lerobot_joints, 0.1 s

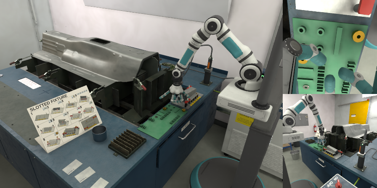R joints -9 41 115 -2 24 -121, 518 65 97, 0 -2 -100, -67 74 -2, 28, tips 0 -22 132, 112 -37 130, 13 18 133, -13 18 133, -112 -37 129. Torso joints 744. Base. Camera -166 1357 996, 54 -68 -50, -78 -62 0
{"j1.pos": -8.6, "j2.pos": 40.7, "j3.pos": 115.2, "j4.pos": -2.5, "j5.pos": 24.0, "j6.pos": -121.3, "grip.pos": 18, "thumb_x.pos": 0.0, "thumb_y.pos": -22.3, "thumb_z.pos": 132.3, "index_x.pos": 112.3, "index_y.pos": -36.7, "index_z.pos": 129.6, "middle_x.pos": 12.9, "middle_y.pos": 17.9, "middle_z.pos": 132.5, "ring_x.pos": -12.9, "ring_y.pos": 17.8, "ring_z.pos": 132.6, "little_x.pos": -112.4, "little_y.pos": -36.9, "little_z.pos": 129.5, "t1.pos": 743.6, "forward.pos": 0.0, "left.pos": 0.0, "turn_left.pos": 0.0}

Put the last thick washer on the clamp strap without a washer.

{"j1.pos": -13.7, "j2.pos": 44.1, "j3.pos": 109.4, "j4.pos": -0.7, "j5.pos": 26.1, "j6.pos": -136.7, "grip.pos": 18, "thumb_x.pos": 0.0, "thumb_y.pos": -22.7, "thumb_z.pos": 132.3, "index_x.pos": 112.3, "index_y.pos": -36.7, "index_z.pos": 129.9, "middle_x.pos": 12.6, "middle_y.pos": 17.8, "middle_z.pos": 132.8, "ring_x.pos": -13.0, "ring_y.pos": 17.6, "ring_z.pos": 133.0, "little_x.pos": -112.5, "little_y.pos": -37.0, "little_z.pos": 129.4, "t1.pos": 743.6, "forward.pos": -0.1, "left.pos": 0.0, "turn_left.pos": 0.0}
